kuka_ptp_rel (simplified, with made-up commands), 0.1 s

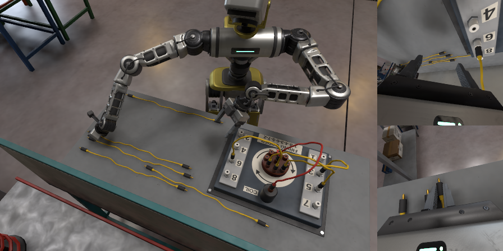R joints 61 73 -102 55 52 -64 -62, 303 -752 18, -23 -70 -67, -95 32 0, 15. L joints 85 21 -91 119 63 -62 40, 366 -86 181, 25 -51 -82, 90 45 0, 84. Torso joints 449. Base. Camera 985 -142 1033, -59 -9 -80, -7 100 -5

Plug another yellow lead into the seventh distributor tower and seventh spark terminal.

R: PTP_REL {A1 1.29, A2 1.86, A3 0.79, A4 2.42, A5 0.22, A6 -1.27, A7 -1.21}
R: GRIP(0.0)
